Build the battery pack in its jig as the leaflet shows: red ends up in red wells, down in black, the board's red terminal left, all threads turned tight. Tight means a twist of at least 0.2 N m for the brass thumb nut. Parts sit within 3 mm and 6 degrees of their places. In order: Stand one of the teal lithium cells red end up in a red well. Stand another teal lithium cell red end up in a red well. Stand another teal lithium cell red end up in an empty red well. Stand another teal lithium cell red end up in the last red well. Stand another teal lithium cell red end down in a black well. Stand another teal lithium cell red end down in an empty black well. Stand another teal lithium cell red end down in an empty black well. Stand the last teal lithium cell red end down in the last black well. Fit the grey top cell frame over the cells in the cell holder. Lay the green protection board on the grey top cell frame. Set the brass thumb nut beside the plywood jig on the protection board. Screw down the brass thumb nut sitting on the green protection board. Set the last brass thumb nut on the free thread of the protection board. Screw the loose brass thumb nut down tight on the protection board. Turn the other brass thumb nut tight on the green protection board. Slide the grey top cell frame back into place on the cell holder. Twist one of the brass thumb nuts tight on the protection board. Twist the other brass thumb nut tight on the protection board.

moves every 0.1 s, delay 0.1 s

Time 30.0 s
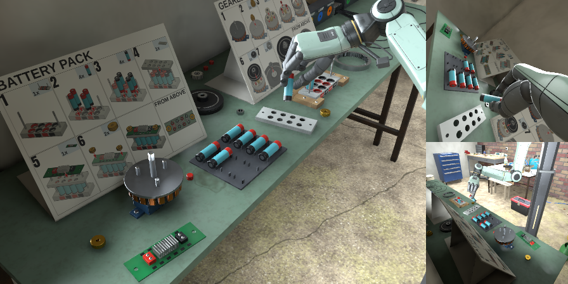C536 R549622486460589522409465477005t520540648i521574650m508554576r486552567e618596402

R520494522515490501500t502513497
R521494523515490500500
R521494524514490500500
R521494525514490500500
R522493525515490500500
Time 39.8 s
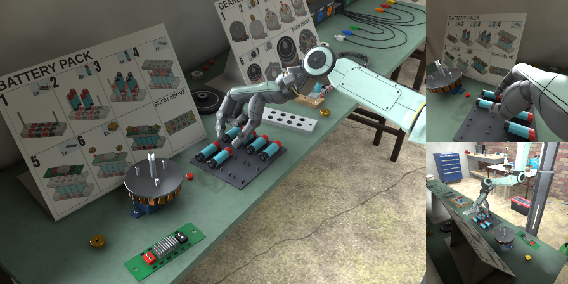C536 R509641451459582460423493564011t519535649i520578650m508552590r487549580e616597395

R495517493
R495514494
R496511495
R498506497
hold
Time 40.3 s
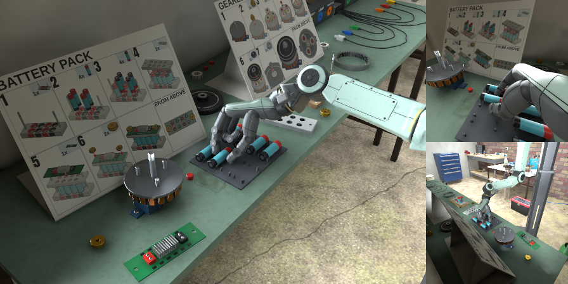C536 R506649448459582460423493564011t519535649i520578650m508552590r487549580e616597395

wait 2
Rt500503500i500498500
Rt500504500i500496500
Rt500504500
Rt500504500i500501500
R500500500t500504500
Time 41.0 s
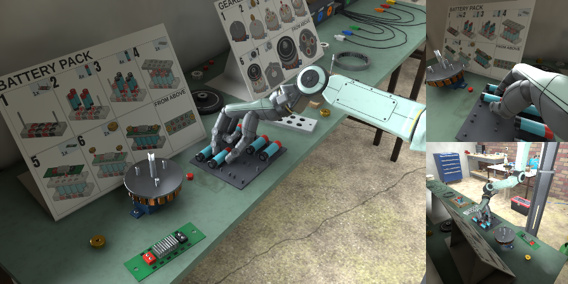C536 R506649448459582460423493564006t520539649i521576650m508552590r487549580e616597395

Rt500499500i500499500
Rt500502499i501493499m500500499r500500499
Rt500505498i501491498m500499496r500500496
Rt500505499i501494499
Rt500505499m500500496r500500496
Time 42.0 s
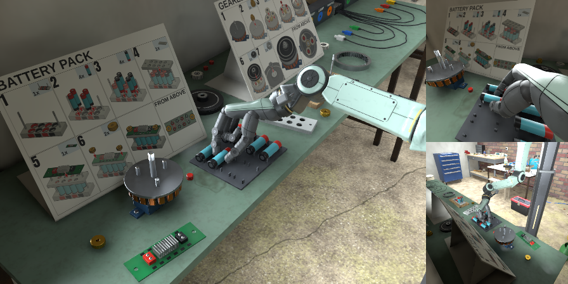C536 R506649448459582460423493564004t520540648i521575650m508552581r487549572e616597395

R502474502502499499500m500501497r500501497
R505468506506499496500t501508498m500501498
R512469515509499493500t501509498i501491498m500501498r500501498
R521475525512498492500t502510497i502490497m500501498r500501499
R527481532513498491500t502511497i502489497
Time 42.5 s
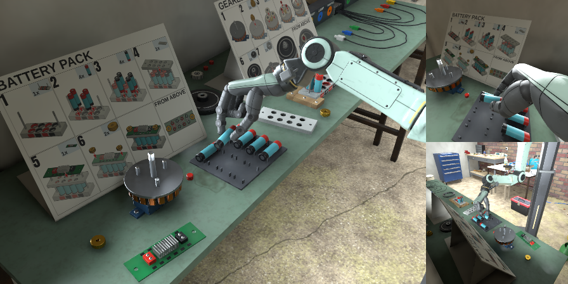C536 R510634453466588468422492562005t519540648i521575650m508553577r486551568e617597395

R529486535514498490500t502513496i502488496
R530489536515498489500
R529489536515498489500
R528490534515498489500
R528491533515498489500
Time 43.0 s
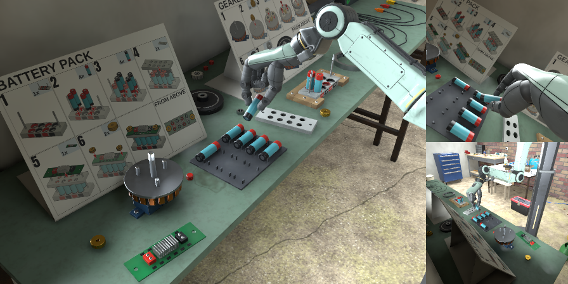C536 R527627473484598494418490557004t519541648i521574650m508554576r486551568e615597398

R527491533515498489500
R527491532515498489500
R527491532516498490500
R526491532516498490500
R526492531515498489500
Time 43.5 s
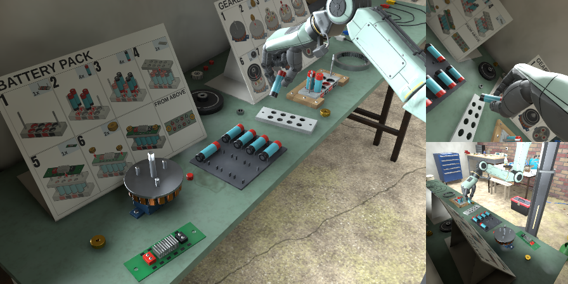C536 R543623492502597522414491551004t519541648i521574650m508554576r486551568e614596400

R527492531515498489500
R528492532515499489500
R528492533515499490500
R528492533515498490500
R529492534516498489500
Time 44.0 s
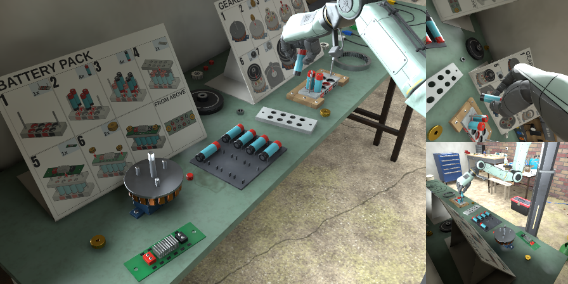C536 R559618512520585549411494546004t519541648i521574650m508554576r486551568e615596402

R530493535516498490500
R531494536515499490500
R528502532513499491500
R521515524511499492500
R512522515509499494500
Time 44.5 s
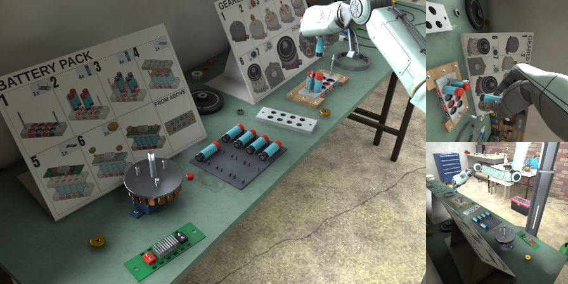C536 R575616532531564570409499542004t519541648i521574650m508554576r486551568e616596404

R505521506506499497500
R501515500503500499500t503512497
hold
hold
R500501500
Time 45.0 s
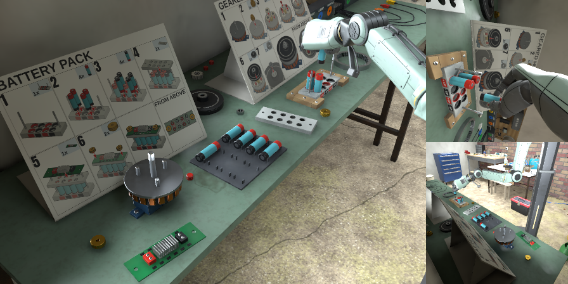C536 R578623535534557575409500541004t521541649i521574650m508554576r486551568e617596402

hold
hold
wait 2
R500509500
R500519500499499499500
R500525499
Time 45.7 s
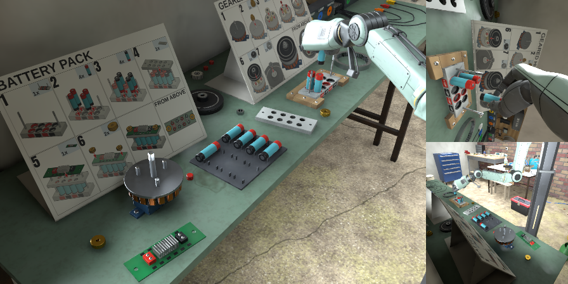C536 R578625535534558575409500541004t521541649i521574650m508554576r486551568e617596402

R500525499
R500521499
R500515500
R500512500
R500510500
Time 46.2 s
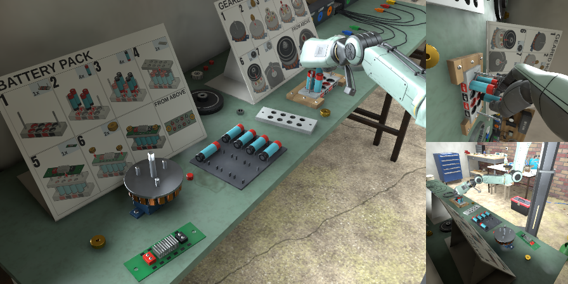C536 R578637534534558574409501541004t521541649i521574650m508554576r486551568e617596402

R500510500
R500509500
R500506499t500512496
hold
R500500500
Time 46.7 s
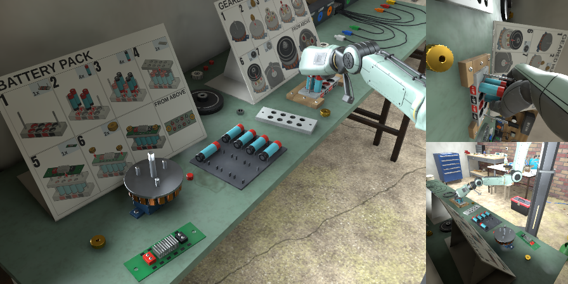C536 R578642534534558574409501541004t521541649i521574650m508554576r486551568e617596402

hold
hold
Rt501506498i501494498
Rt501500500i500499500
Rt500499500i500501500
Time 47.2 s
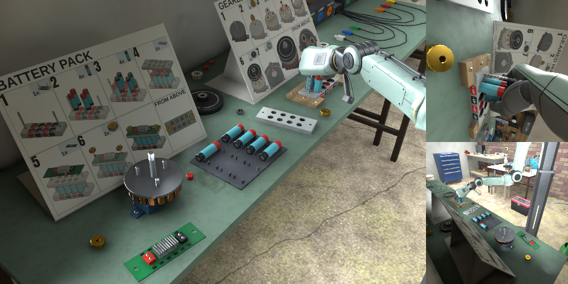C536 R578642534534558574409501541005t520540648i521575650m508554576r486551568e617596402

hold
Rt500499500i500501500
Ri500501500
Rt500498500i500502500
hold
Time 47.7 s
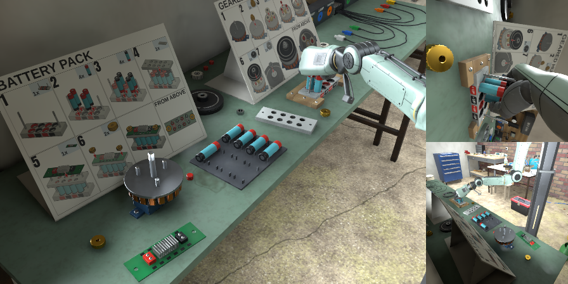C536 R578642534534558574409501541008t520538649i521577650m508554576r486551568e617596402

Ri500501500m500500501r500500501
Rt499498500i499500500m500499506r500498505
Rm500498509r500497508
Rm500500506r500498508
Rt500499500m500500503r500499506
Rm500500503r500500504
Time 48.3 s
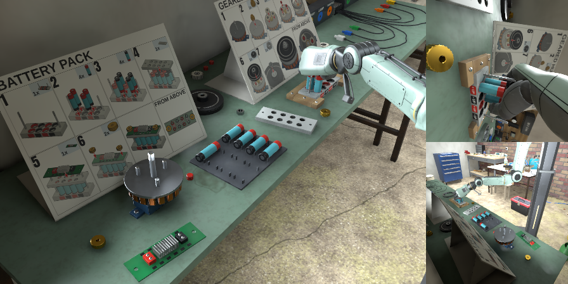C536 R578642534534558574409501541011t520535649i520578650m508552584r487548576e617596402

R500494500m500500503
R500484500m500500503
R500474500499500501500m500500503
R500467500498501502500
R495464495495501504500m500500502
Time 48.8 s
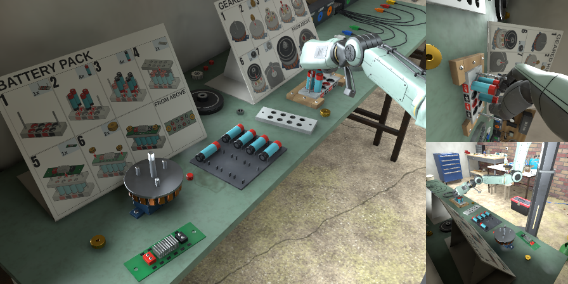C536 R578635534533558574409501540011t520535649i520578650m508552588r487548579e617596402

R486466487491501506500
R477475479487502508500
R469489471485502510500
R466498468485502510500
R466501468485502510500
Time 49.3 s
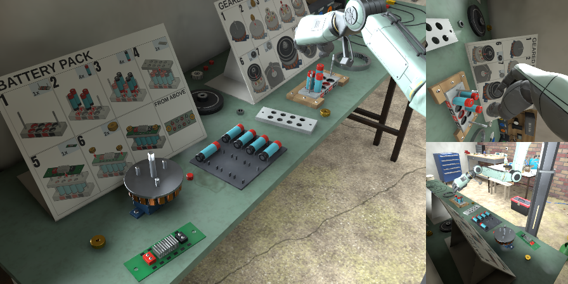C536 R568621525526575561410497543011t520535649i520578650m508552589r487548579e615596403

R467502470484502511500
R468503471484502511500
R469502471484502511500
R470502471484502511500
R471502472484501511500
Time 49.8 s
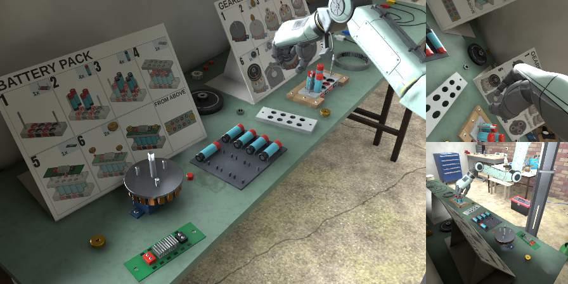C536 R550623506512593535413493548011t520535649i520578650m508552589r487548579e613596404

R471503473484501511500
R471503473484502511500
R471503472485502511500
R471503472485502511500
R471504472484502511500
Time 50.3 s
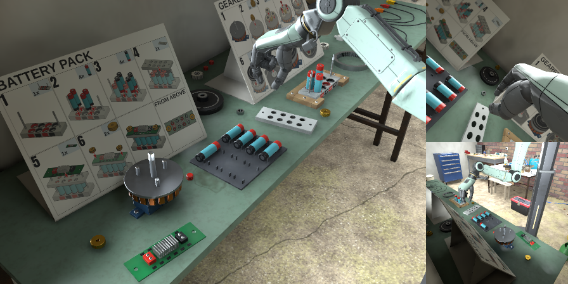C536 R533625489493600507416491554011t520535649i520578650m508552589r487548579e611596405

R470503471485502511500
R469504470485501511500
R468506469485501511500
R468509469485502511500
R471515471486502510500
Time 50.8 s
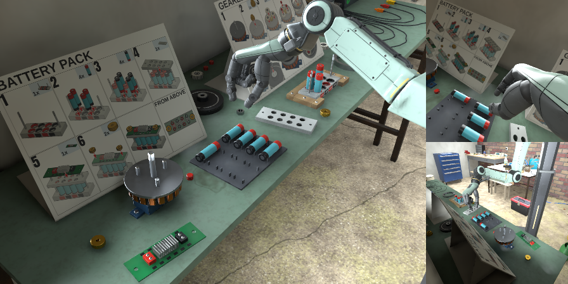C536 R515627471473594478420491559011t520535649i520578650m508552589r487548579e610596404

R477522476488502509500
R485524483490501507500
R491521490493501505500
R495514494497501503500
hold
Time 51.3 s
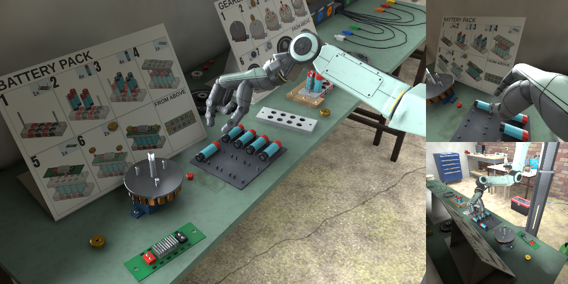C536 R503637459460583460423493563011t520535649i520578650m508552589r487548579e610596403

hold
R501500501500500500500
hold
hold
hold
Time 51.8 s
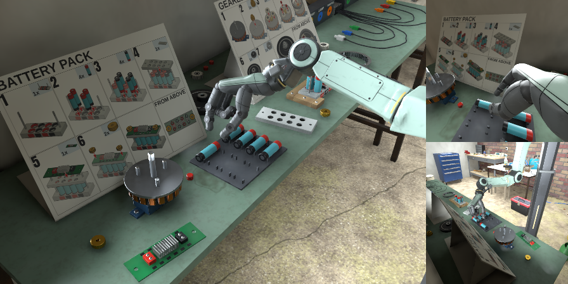C536 R503638458459582460423493563011t520535649i520578650m508552589r487548579e610596402

hold
R497508496
R494517493
R494519492
R495516492
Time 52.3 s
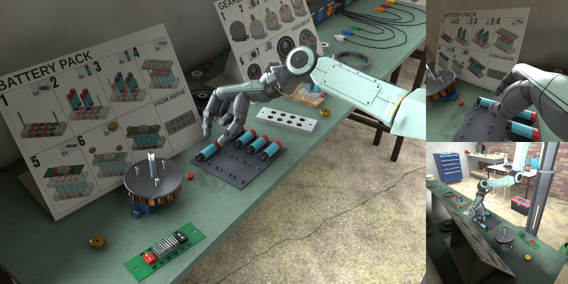C536 R501643456459582459423493563011t520535649i520578650m508552589r487548579e610596402

R495514493
R496511495
R498506497
hold
hold
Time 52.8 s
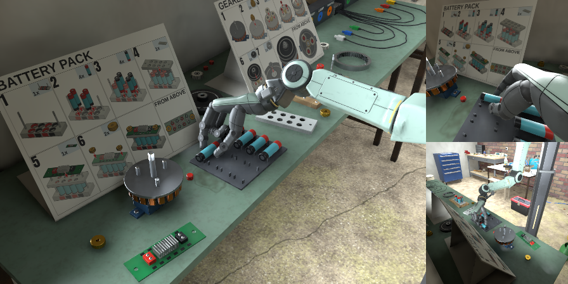C536 R499649454459582460423493563011t520535648i520578650m508552589r487548579e609596402

Rt499501500i500498500
Rt500504500i501495500
Ri500499500
Rt500505500
Rt500504500
Rt500504500
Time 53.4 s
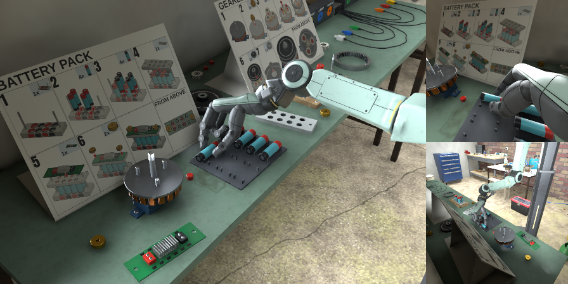C536 R499649454459582460423493563006t520539649i521577650m508552589r487548579e609596402

Rt499500500i500498500
Rt500503499i501494499m500500499
Rt500507497i501490497m500500497r500500497
Rt501511496i502487496m500500496r500500496
R500500500m500500496
Rm500500496r500500497
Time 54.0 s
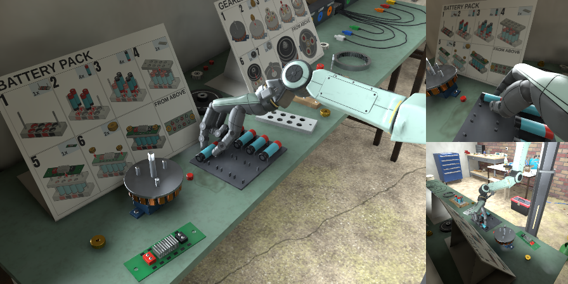C536 R499649454459582460423493563004t520541648i521575650m508552587r487548577e609596402

Rt501511497m500500496r500500497
Rm500500496r500500497
Rm500500496r500501497
R500498500m500500496r500501497
R500489500m500500496r500501497
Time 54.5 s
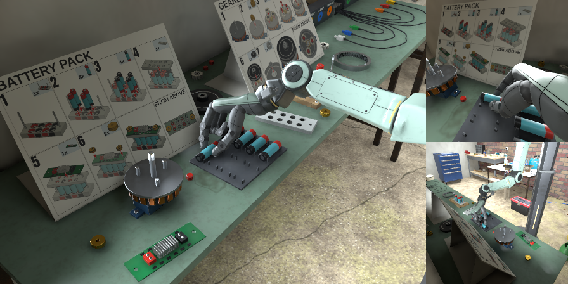C536 R499649454459582460423493563004t520541648i521575650m508552581r487549573e609596402

R501478501501499500500m500501497r500501497
R505469504506496500500
R511467509510493500500
R520473517512491500500m500501499r500502499
R528481524514490500500
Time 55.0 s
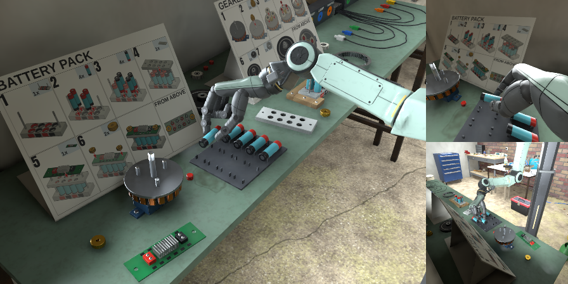C536 R501637456461585465420488558004t520541648i521575650m508554576r487550568e611596401

R531487526515490501500
R531490527516490501500
R530491526516490500500
R530491525515489499500
R529492525515489499500
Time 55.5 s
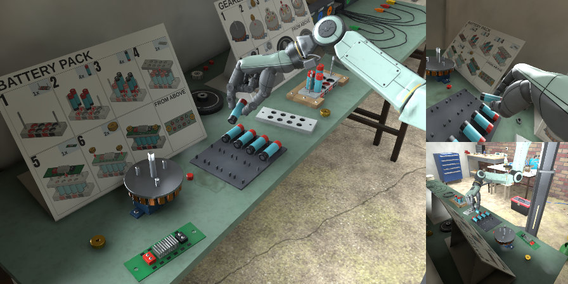C536 R518629471465592484411472536005t520541648i521575650m508554575r486552567e613596402

R529492525516490500500
R528493523516490500500
R528493523515490500500
R528493523515490500500
R528493523516489499500
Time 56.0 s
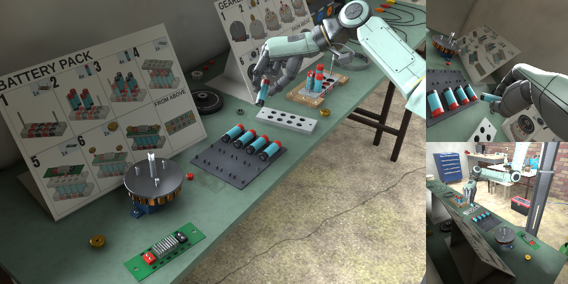C536 R534625485465594506407465508005t520541648i521575650m508554575r486552567e615596406

R528493523516489499500
R528493523515490500500
R528494523515490500500
R528494523516490499500
R529494523516490499500
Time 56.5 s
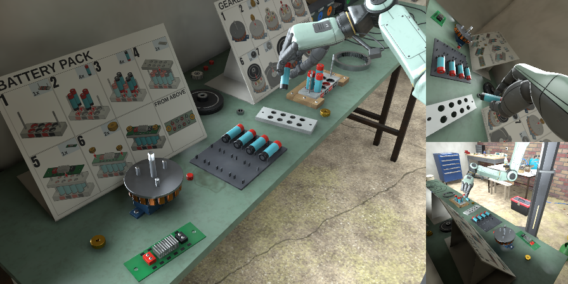C536 R549621499461588527408467478005t520541648i521575650m508554575r486552567e616595413

R529493524515490500500
R529493524515490500500
R530493525516490499500
R531494525516490499500
R532494526515490500500
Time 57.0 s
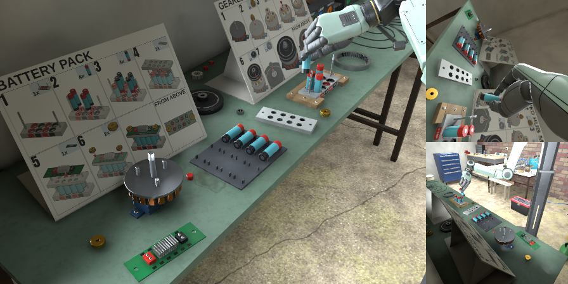C536 R566617513454577544415477452005t520541648i521575650m508554575r486552567e620592422

R533494528515490500500
R534496529515490499500
R528507524514491499500
R521519517512493500500
R511522509508495500500
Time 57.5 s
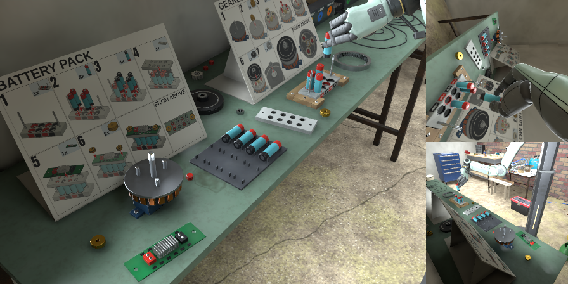C536 R583615529444562555427494432005t520541648i521575650m508554575r486552567e626586436

R504519503505498499500
R501511501
R500503499501500499500
hold
hold
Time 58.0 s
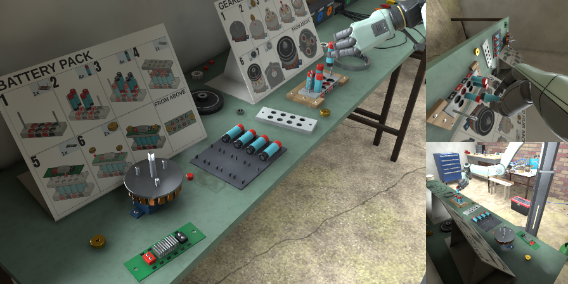C536 R586623531441557557430500428005t520541648i521575650m508554575r486552567e627585438

hold
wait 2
R500510500
R500520500
R500525500
R500526500
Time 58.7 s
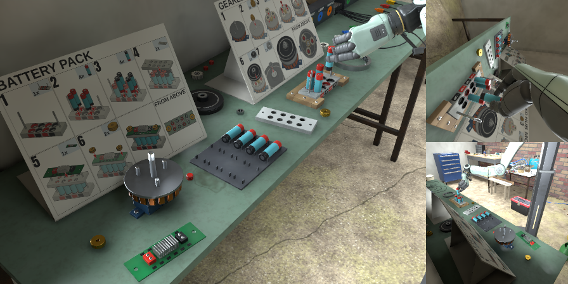C536 R586628531441557557430500428005t520541648i521575650m508554575r486552567e627585438

R500521500
R500515500499500500500
R501512500
R501511500
R500511499
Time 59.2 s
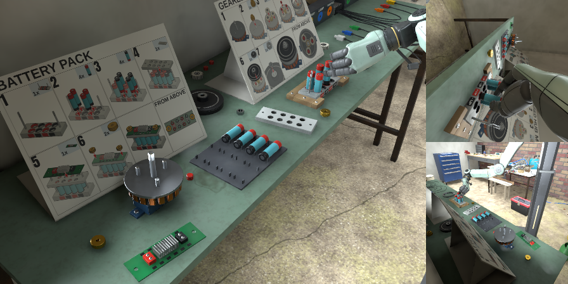C536 R586638531441557557431499428005t520541648i521575650m508554575r486552567e628584440

R500509499
R500505500
hold
hold
Rt501508498i501491498
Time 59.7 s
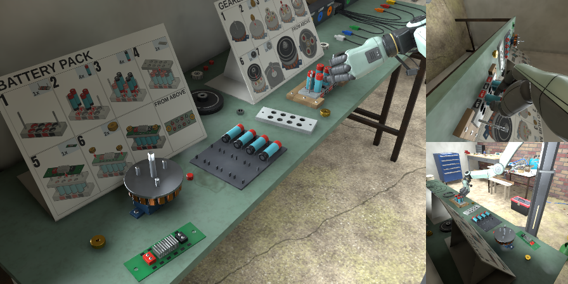C536 R586642531441557557430500428005t520541648i521575650m508554575r486552567e628584441

Rt500503499i500497499
Rt500499500i500501500
hold
Rt500499500i500501500
Rt500499500
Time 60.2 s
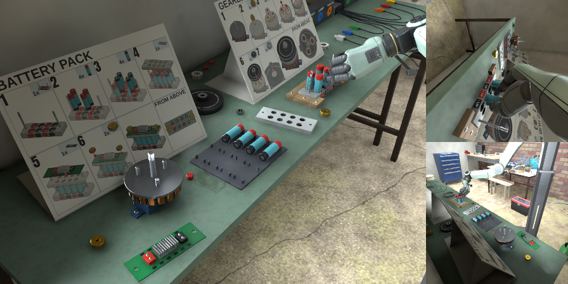C536 R586642531441557557430500428007t520539648i521577650m508554575r486552567e628584441

Rt500499500i500501500
Rt500499500
hold
Ri500499500
hold
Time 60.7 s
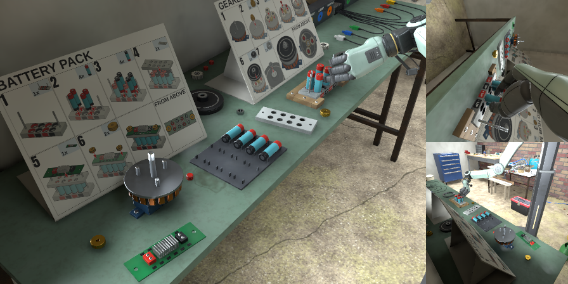C536 R586642531441557557430500428009t520538648i521578650m508554575r486552567e628584441

hold
R500499500501500500500
R500490500503500500500
R500479499505500499500
R499471498505501498500
R498468497505503497500
